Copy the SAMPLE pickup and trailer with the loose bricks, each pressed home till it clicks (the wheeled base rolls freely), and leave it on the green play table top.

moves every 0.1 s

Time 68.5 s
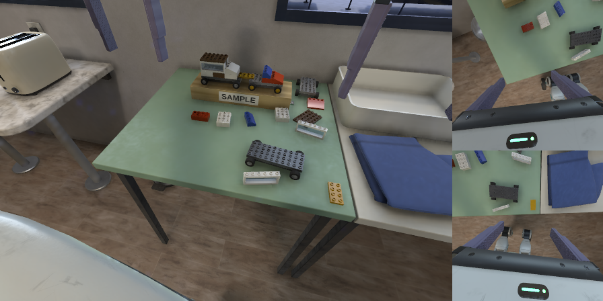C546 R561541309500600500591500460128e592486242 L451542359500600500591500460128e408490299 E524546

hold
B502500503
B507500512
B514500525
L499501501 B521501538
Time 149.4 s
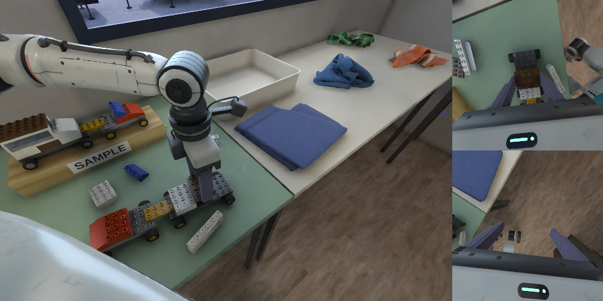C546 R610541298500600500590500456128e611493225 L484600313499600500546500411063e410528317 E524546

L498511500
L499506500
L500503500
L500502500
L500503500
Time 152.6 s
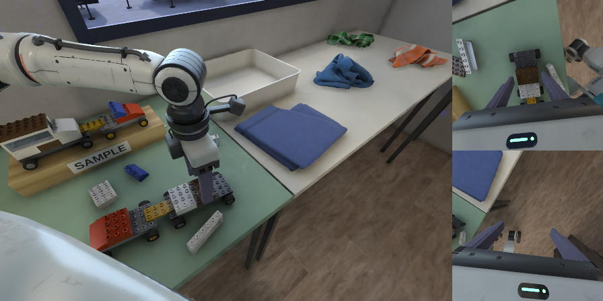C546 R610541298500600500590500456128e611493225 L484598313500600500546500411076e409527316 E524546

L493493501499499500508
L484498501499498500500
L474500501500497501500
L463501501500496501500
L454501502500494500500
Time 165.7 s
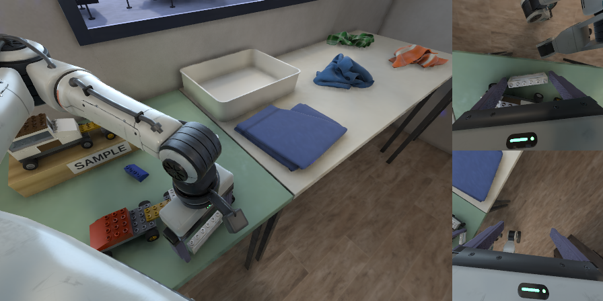C546 R610541298500600500590500456128e611493225 L488613290500600500436500423116e421534321 E524546

hold
hold
hold
hold
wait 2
L500493500
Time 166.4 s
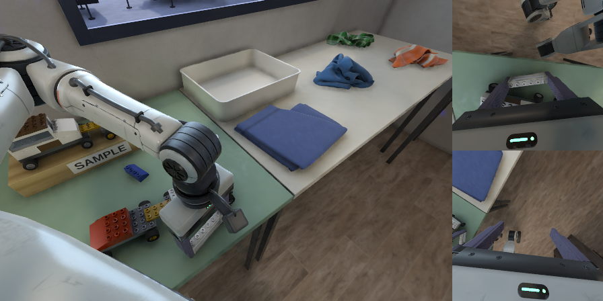C546 R610541298500600500590500456128e611493225 L488613290500600500436500423095e421534321 E524546

L500485500
L501474503500501500500
L502466507500504501500
L503465517500509501500
L505471526499515500500e493486496
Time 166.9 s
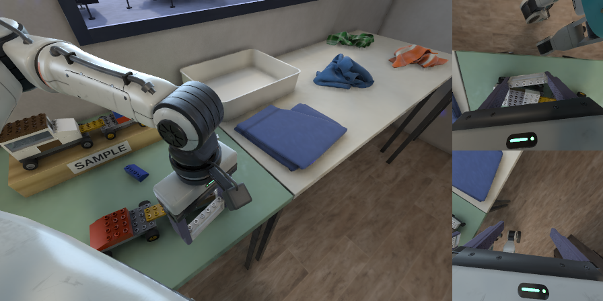C546 R610541298500600500590500456128e611493225 L489599294499600501431500427095e419527320 E524546

L506483534499519500500e494492497
L506495536500520500500
L505503530501517500500
L504507521501512500500
L502507511501506500500
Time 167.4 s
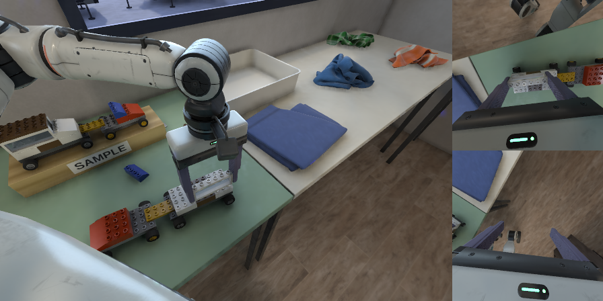C546 R610541298500600500590500456128e611493225 L492596310499600499412499452095e418527320 E524547

L501505504
hold
hold
hold
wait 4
L500503499500501500500
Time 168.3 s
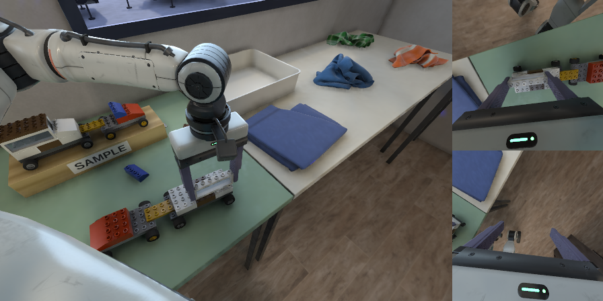C546 R610541298500600500590500456128e611493225 L492597311499600500412499453095e418527320 E524546

L500506499
L500506500
L500503500
L500502500
L500503500
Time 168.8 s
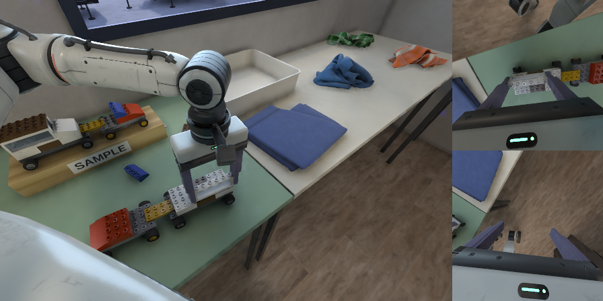C546 R610541298500600500590500456128e611493225 L492599311499600500411500454095e418528320 E524546

L500506500
L499510500
L499516499499500501500
L499519499498500501500
L497519499
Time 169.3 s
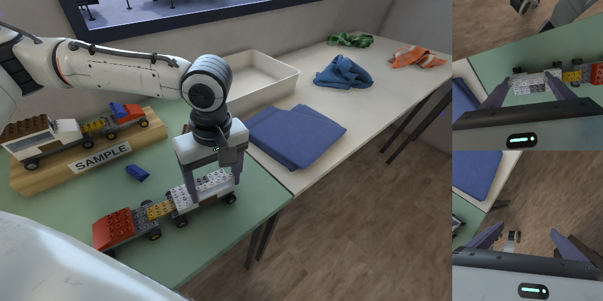C546 R610541298500600500590500456128e611494226 L493601312500600501411500454095e418530321 E524546

hold
L496514498
L497509498499500501500
L497505498
L498502499
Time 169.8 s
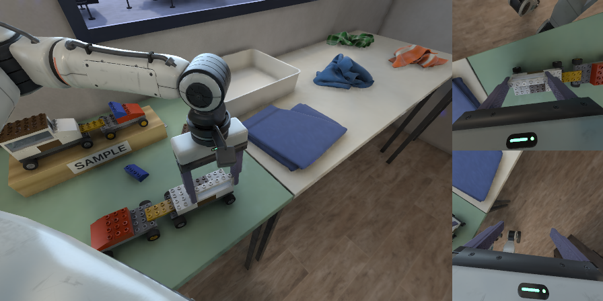C546 R610541298500600500590500456128e611493226 L492600311500600500411500454095e418529320 E524547

L498501499
hold
L499501500500500500500
hold
L500501500
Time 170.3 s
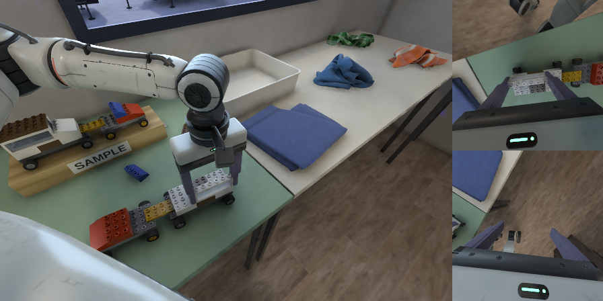C546 R610541298500600500590500456128e611493225 L492600311500600500411500454095e417530320 E524546

L500501500500500501513
hold
L500501500
hold
hold
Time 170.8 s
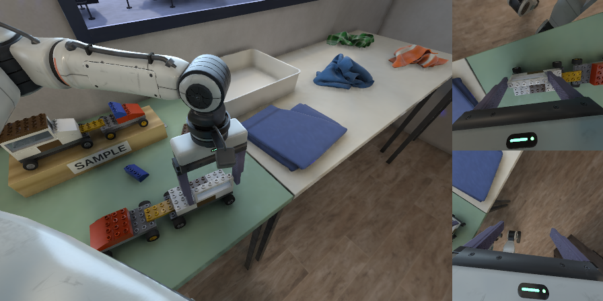C546 R610541298500600500590500456128e611493225 L492601310500600500411500454108e418530320 E524546

hold
hold
hold
L500493500
L500484500e499491499
L500475500e498485498
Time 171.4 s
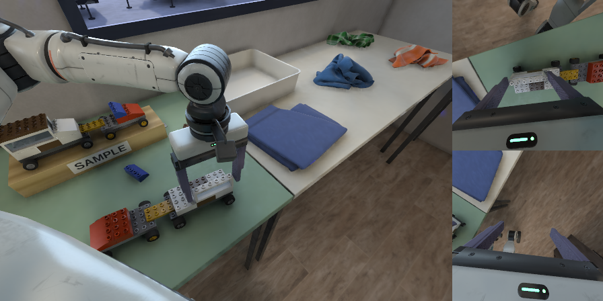C546 R610541298500600500590500456128e611493225 L492596310499600500411500454108e418528320 E524546

L500470501
L500472503
L499480506499501500508
L497490515
L494497525500502500500
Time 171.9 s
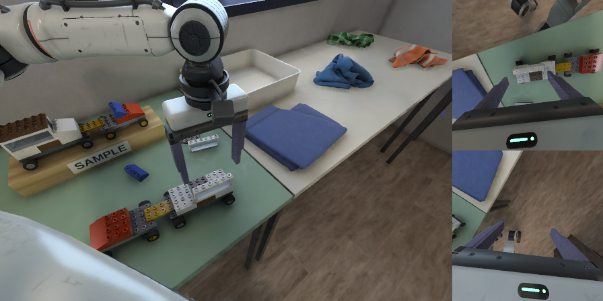C546 R610541298500600500590500456128e611493225 L491585315500600500411499455108e417522319 E524546

L492503536500503500500
L491506545501503500500
L489509553501504500500e495505499
L488512558500504500500e498505500
L488516555500504500500
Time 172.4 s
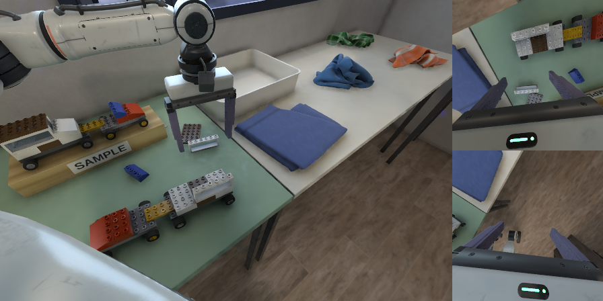C546 R610541298500600500590500456128e611493225 L486589339500600499408499461116e414526318 E524546

L489519550501504500500
L491519540501503500500
L494519530502502500500
L497517519
L499514511501501500500
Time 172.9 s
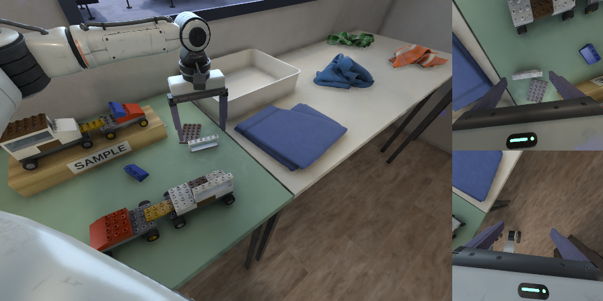C546 R610541298500600500590500456128e611493225 L482599359500600500406499465116e418531320 E524546

L500510504
L500507501
hold
hold
hold
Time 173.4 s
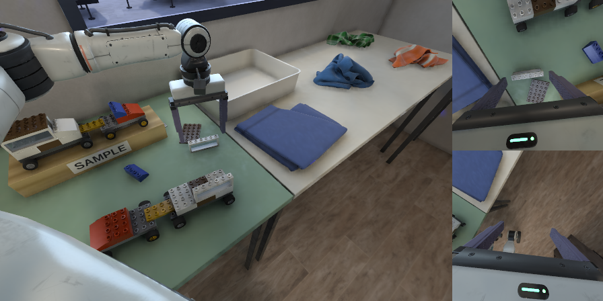C546 R610541298500600500590500456128e611493225 L482602359500600500406500466116e418532320 E524546

L501509500
L501518499
L500522499e500506500
L500520500e500505500
L500515500e500505500
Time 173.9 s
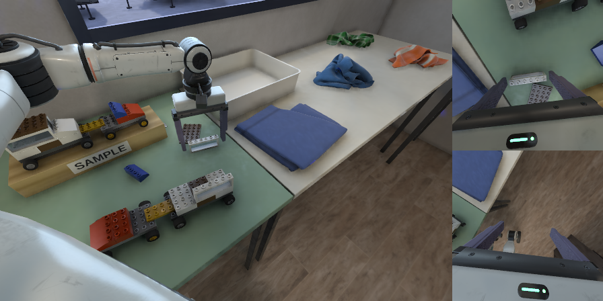C546 R610541298500600500590500456128e611493225 L482611359500600500406500466116e418535320 E524546

L500510500e500504500
L500506500
L500503500
hold
L500500500500500500468
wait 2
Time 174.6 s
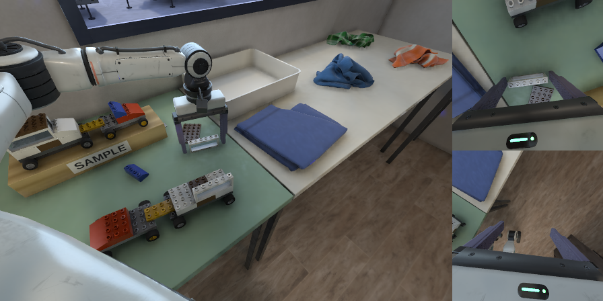C546 R610541298500600500590500456128e611493225 L482613359500600500406500466116e418536320 E524546

hold
hold
hold
hold
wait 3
L501494492500499500500
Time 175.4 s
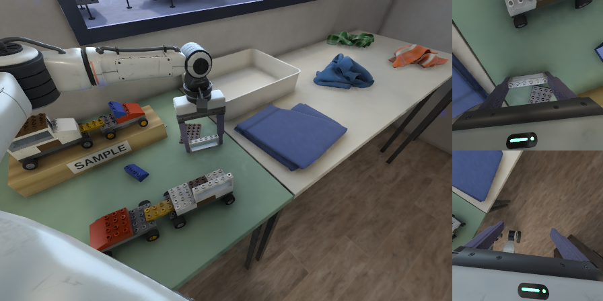C546 R610541298500600500590500456128e611493225 L482613359500600500406500466095e418536320 E524546

L502487483500498500500
L503478472500497500500
L504471463500497500500
L506470453500496500500
L507474447499495500500e492487496
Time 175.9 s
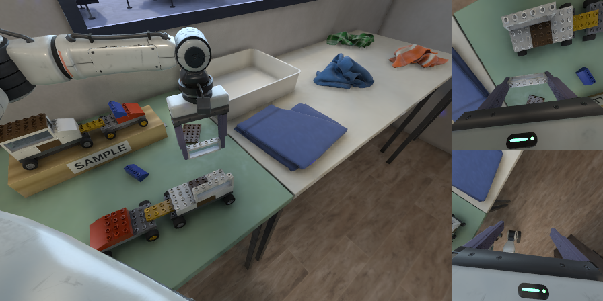C546 R610541298500600500590500456128e611493225 L484600340500600501408501460095e413531318 E524546

L506483449499495500500e495489497
L505492457499495500500e499495499
L504499467e500498500
L503501478498498500500
L501502489
